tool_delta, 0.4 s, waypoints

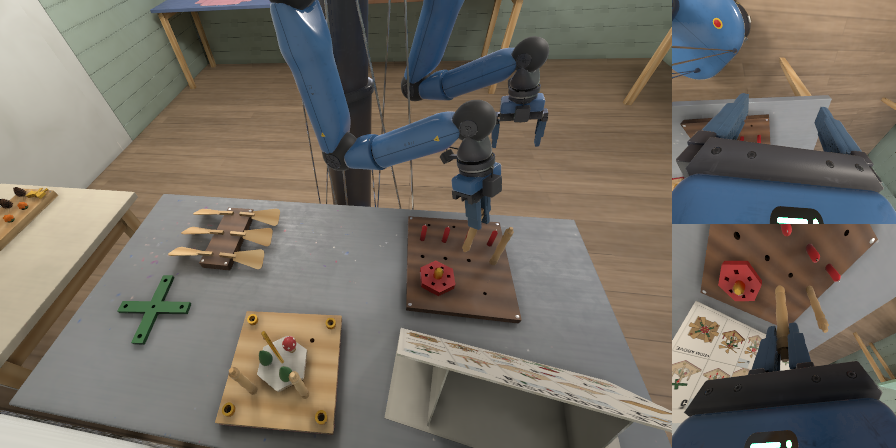R 274 542 458, 20 94 -28, 81 0 58, 17. L 460 548 744, 14 98 -13, 94 -18 -30, 94. Base. Camera 721, -6 76 65, 100 8 0

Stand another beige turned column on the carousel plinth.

R537355483500500500483 L500499500 B500500500
